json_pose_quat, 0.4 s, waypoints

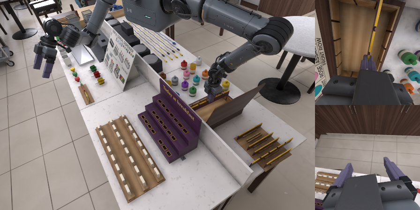R 571 -180 406, 65 0 -76, 0 -100 0, 94. L -54 378 99, 0 -1 -100, -31 -95 1, 3. Base. Camera 690 740 922, -45 -51 -73, -69 72 -6
{"right": {"position": [0.571, -0.180, 0.406], "rotation": [0.000, -0.939, 0.001, -0.345], "gripper": 0.094}, "left": {"position": [-0.054, 0.378, 0.099], "rotation": [0.003, 0.988, -0.157, 0.000], "gripper": 0.003}, "base": [0.000, 0.000, 0.000]}

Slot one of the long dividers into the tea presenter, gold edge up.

{"right": {"rotation": [-0.001, -0.938, 0.001, -0.346]}, "left": {"position": [-0.054, 0.378, 0.091], "rotation": [0.004, 0.989, -0.149, 0.000], "gripper": 0.000}}
